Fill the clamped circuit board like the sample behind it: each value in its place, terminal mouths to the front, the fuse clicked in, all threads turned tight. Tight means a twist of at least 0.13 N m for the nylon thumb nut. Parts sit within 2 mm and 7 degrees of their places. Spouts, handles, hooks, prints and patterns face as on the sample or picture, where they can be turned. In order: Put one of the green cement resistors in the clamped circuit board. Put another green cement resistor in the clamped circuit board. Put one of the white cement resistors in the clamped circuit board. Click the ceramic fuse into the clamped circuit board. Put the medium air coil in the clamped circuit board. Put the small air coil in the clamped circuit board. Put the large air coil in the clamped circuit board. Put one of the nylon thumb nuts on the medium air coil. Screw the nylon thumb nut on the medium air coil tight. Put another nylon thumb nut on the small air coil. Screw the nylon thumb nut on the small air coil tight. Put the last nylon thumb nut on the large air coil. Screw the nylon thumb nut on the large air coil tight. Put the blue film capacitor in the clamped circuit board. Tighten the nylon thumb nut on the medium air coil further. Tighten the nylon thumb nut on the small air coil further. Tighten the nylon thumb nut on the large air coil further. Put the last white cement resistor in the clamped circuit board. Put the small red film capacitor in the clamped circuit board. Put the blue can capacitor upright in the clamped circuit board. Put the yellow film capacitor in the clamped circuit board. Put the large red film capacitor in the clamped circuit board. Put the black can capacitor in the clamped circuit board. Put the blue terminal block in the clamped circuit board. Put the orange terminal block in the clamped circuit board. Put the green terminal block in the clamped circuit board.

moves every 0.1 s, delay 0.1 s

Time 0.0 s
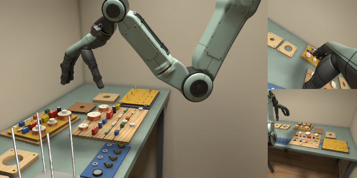C518 R458559454500600500409500541115t519487648i527625649m505626650r484626645e549561452

hold
R500499500
Re496503500
Re492507499
Re489510499
Re487511499
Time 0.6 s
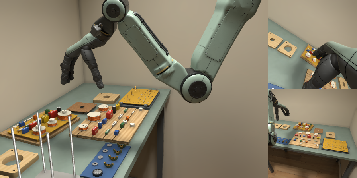C518 R459558454500600500409500541115t519487648i527625649m505626650r484626645e548562452

Re487511499
Re487510499
Re489508499
R500501500e492506499
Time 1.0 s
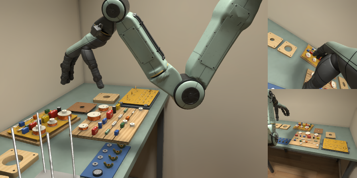C518 R458558454500600500409500541115t519487648i527625649m505626650r484626645e543567451

Re496503500
R500500500
hold
hold
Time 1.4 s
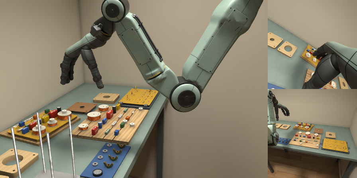C518 R458558454500600500409500541115t519487648i527625649m505626650r484626645e540569451

hold
Rm500499500
Ri497500500m500482499r500490501
Ri495500500m500452485r500456495
Ri493500499m502436458r502427464
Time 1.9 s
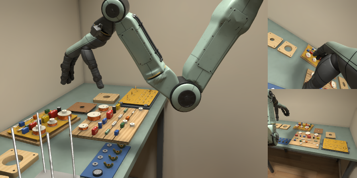C518 R458559454500600500409500541113t519487648i526625649m505614649r484619646e540569451

Rm503450445r503439441
Rm503477458r503470447
Rm501494481r501494473
Rm500499494r500499492
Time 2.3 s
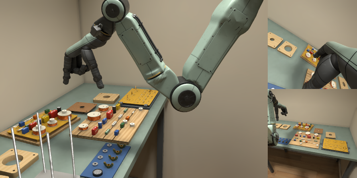C518 R458559454500600500409500541080t520487647i520621650m508553592r487548586e540569451

Rr500501494
R501501502t500503501i500497500
R503503506t500507501i500494500
R504505511500499501500t500510501i500492500
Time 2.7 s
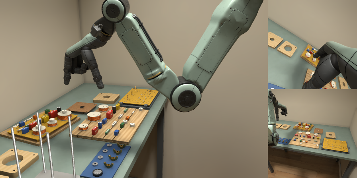C518 R459559454500600500409500541077t520488648i520617651m508553590r487549580e541569451

R506507517t500510500i500493499
R508510522501499501500t500510500i500493499
R510513527t500510500i500492500
R511515529500499501500t500510500i500491496
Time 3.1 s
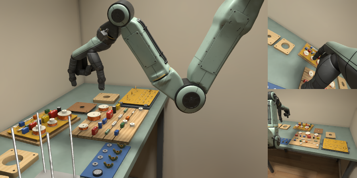C518 R462564464499600501408498539056t520503649i520606650m508553590r487549580e548573456

R512515531t500510496i500490490
R512515532500500501500t500511489i501490485
R512516532501500501500t501510484i502491485
R512516531501499501500t502508485i502491491
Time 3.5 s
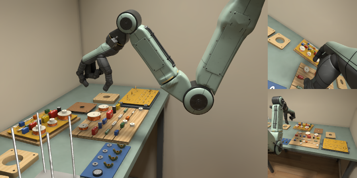C518 R467571478497600501408497539034t520518639i521591635m508553590r487549580e557576461

R511515531t502507490i502491496
R511515531501500501500t501509495i501490499
R512516531501500501500t500510498i501490499
R512515531501499501500i500495500
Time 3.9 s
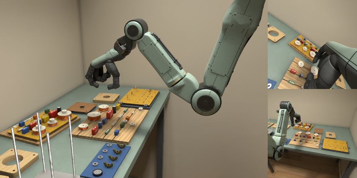C518 R472577491496600501407496538020t522527629i523581631m508553590r487549580e564578463

R512515532t500505500i500495500
R512515532500500501500t500506500i500497500
R512516531500500501500t500499500i500497499
R512516531501499501500t501507496i502489495m500500497r500500498
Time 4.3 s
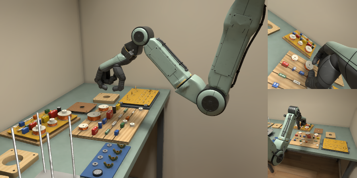C518 R478584507495600501407494537009t522535629i524575630m508553590r487549580e571579466

R511515531t500499500i500499500m500499500r500499500
R511515532501500501500t500503501m500500501r500500501
R512516532501500501500t500501501i500501501m500500501r500500501
R512516531501499501500t501510496i502491496m500500497r500501497
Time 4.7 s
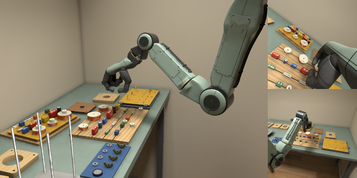C518 R483591521493600502407493535005t522538628i524572630m508552589r487548580e575580467

R512515531t500501500i500502500m500500501r500500499
R512514531i499505502m500500501r500500501
R511515530501500501500
R510515527501499501500
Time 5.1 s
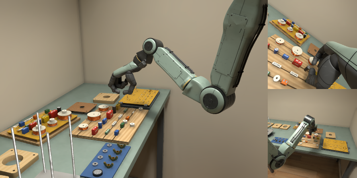C518 R488598535492600502406492534004t522539628i524574630m508552589r487549580e576579470

R508515521
R506513514501500501500
R503511508
R502508503
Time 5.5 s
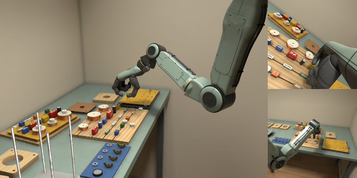C518 R490604542491600503406490533005t522539628i524574631m508552589r487549580e576579472

R500503500501499500500
hold
R500500500500500500500
R500500500
R500502500
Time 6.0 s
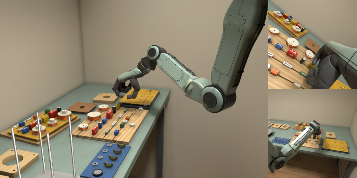C518 R490605542491599503406490533005t522539628i524574631m508552589r487549580e577579471

R499507499
R499511499
R499511499
R500509499
